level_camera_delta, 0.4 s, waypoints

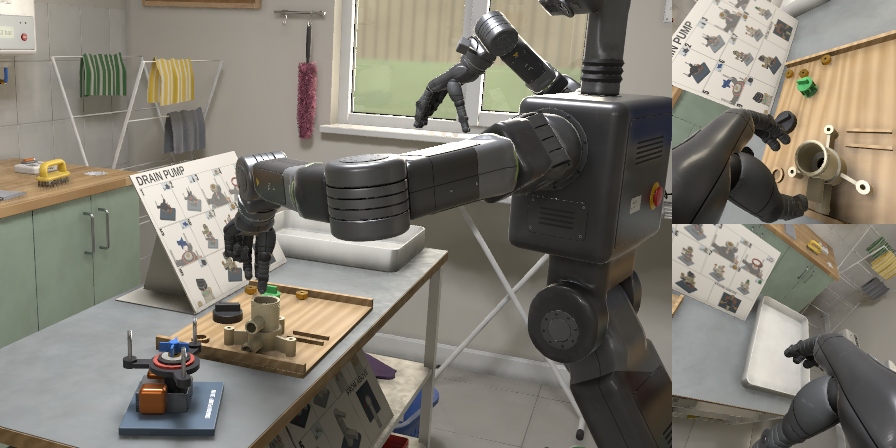R 236 170 1681, 0 100 0, -79 0 61, 96, tips 15 -12 123, 21 106 124, 4 106 125, -13 107 122, -28 104 102. L -118 400 1263, 0 100 -1, 29 -1 -96, 61, tips 15 -9 125, 24 -85 126, 6 -85 125, -10 -41 66, -22 -39 60. Base. Camera 539, 1 23 97, 100 -4 0

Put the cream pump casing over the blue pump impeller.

R500500500 L510510523501504500501t500500500i500499500m500500500r500500501l501500500 B500500500
